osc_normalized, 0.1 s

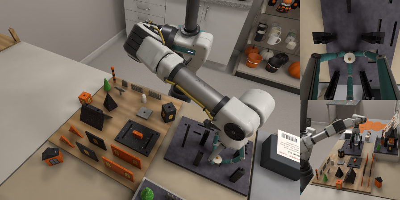R 492 293 28, 1 -2 -100, -88 48 -2, 31, tips 0 -23 199, 18 10 199, -20 11 199. Base. Camera 859 198 651, -60 -30 -74, -46 89 1

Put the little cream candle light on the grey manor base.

[0.000, 0.000, 0.000, 0.000, 0.000, 0.000, 0.56, 0.000, -0.015, 0.001, 0.014, 0.004, 0.001, -0.014, 0.004, 0.001, 0.000, 0.000, 0.000]
